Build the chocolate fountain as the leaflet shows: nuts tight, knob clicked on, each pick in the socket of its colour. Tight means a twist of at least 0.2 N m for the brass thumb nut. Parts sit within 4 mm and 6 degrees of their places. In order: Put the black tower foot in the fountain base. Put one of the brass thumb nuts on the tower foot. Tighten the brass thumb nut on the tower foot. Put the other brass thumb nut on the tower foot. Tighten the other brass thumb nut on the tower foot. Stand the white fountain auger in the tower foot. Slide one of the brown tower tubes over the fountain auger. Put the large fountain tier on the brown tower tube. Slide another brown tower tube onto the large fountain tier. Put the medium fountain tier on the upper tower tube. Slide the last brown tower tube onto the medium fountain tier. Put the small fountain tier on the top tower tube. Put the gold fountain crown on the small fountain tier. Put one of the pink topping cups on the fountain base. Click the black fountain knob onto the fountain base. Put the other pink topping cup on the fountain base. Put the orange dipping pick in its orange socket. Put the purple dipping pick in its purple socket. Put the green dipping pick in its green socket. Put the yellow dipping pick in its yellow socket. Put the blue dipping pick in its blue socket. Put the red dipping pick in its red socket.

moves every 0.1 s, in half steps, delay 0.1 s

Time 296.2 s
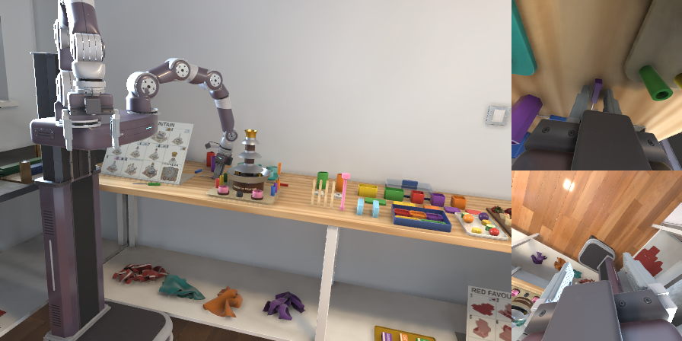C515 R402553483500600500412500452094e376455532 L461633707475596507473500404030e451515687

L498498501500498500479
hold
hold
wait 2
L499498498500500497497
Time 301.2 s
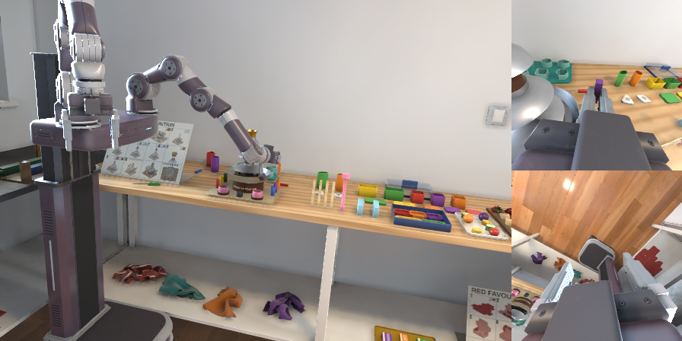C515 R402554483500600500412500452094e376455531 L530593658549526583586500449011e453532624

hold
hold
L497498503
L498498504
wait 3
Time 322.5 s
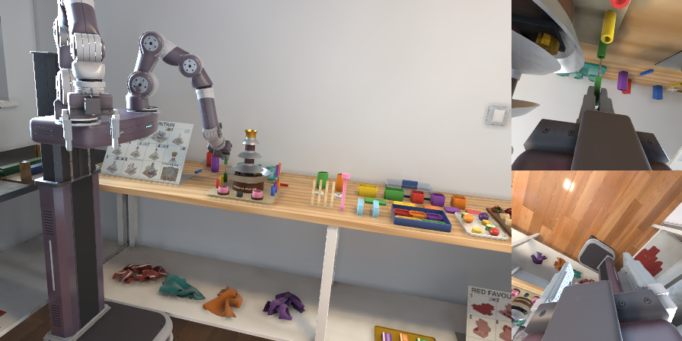C515 R402553483500600500412500452094e375456532 L472602688521561576404500527011e437502644

L498512501e511508501
L498512501
L498510501
L497510500
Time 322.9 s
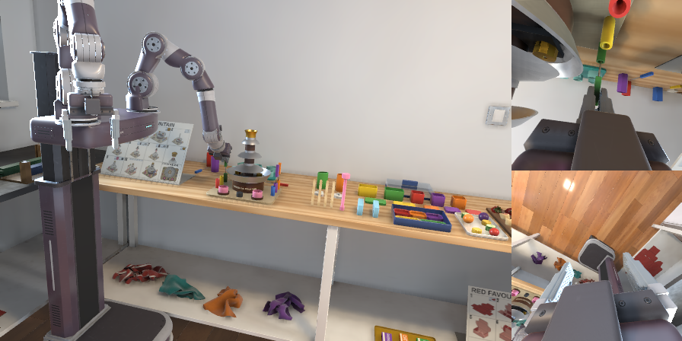C515 R402553483500600500412500452094e375456532 L472605688521561576404500527011e439504644

L497510500
L499510498
L498498501
hold
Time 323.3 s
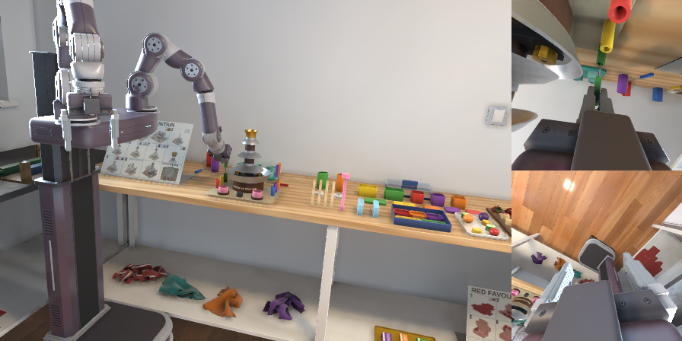C515 R402554482500600500412500452094e375456532 L472606688521560577404501527011e439506643

hold
hold
hold
hold
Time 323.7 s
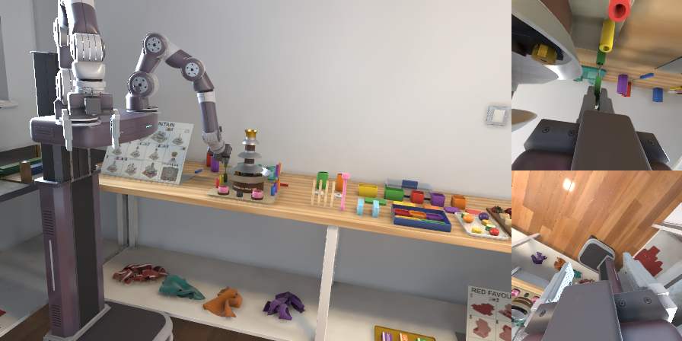C515 R402553483500600500412500452094e375456532 L472606689521561576404500527011e439505644

L499500498500500500513
hold
hold
L498498501
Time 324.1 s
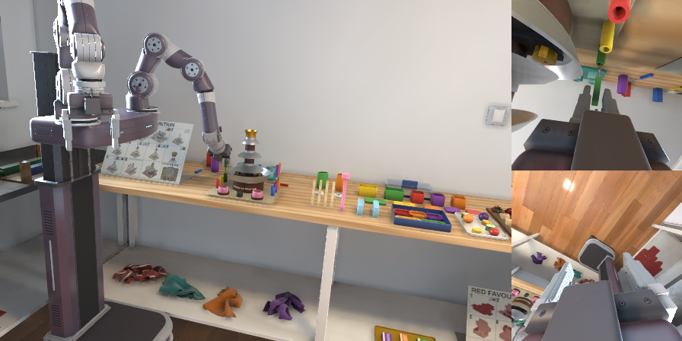C515 R402553483500600500412500452094e375456532 L472606688521561576404500527024e439505644

hold
hold
hold
hold
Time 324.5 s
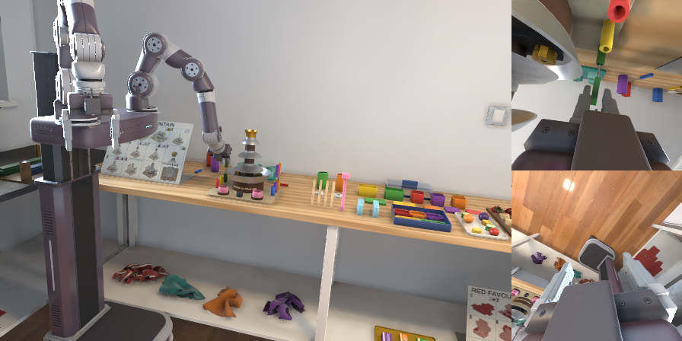C515 R402553483500600500412500452094e375456532 L472606688521561576404500527024e439505644

hold
Re495510507 L498486501
L498472501
L498456501
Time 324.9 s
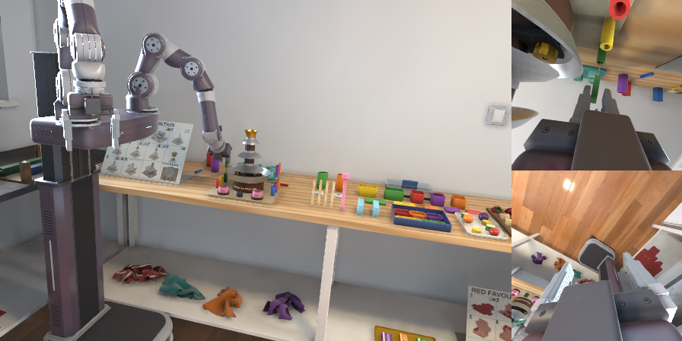C515 R402553483500600500412500452094e375457533 L472605688521561576404500527024e439504644

L498442507497500500506
L498442522490500498500
L495448542486502496500
L491454569481502495500
